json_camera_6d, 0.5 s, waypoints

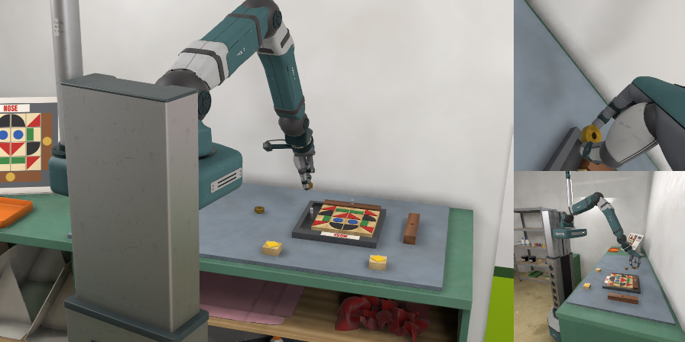R 144 33 2101, 16 95 28, 25 -32 91, 13, tips 15 26 125, 15 63 126, 6 45 63. Base. Camera 821, 2 -94 -33
{"arm": {"position": [0.144, 0.033, 2.101], "rotation": [-0.955, 0.073, 0.289, 0.253, -0.315, 0.915], "gripper": 0.013, "thumb": [0.015, 0.026, 0.125], "index": [0.015, 0.063, 0.126], "middle": [0.006, 0.045, 0.063]}, "base": [0.000, 0.000, 0.000]}

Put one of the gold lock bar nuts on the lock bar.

{"arm": {"position": [0.260, 0.051, 2.077], "rotation": [-0.901, 0.026, 0.434, 0.408, -0.295, 0.864], "gripper": 0.000, "thumb": [0.016, 0.035, 0.123], "index": [0.016, 0.054, 0.124], "middle": [0.006, 0.045, 0.063]}, "base": [0.000, 0.000, 0.000]}
